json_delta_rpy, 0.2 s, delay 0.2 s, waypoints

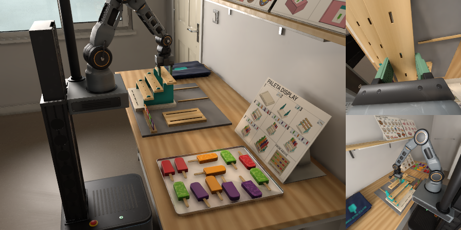R 416 105 183, 0 0 -100, 100 -1 0, 52. Base. Camera 12 -1536 775, 23 86 -45, 96 -27 -1

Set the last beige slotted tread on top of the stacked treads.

{"arm": {"position": {"x": 0.1, "y": 2.6, "z": 0.9}, "grip": 0.44}, "base": {"forward": 0.2, "left": 0.0, "turn_left": -0.1}}
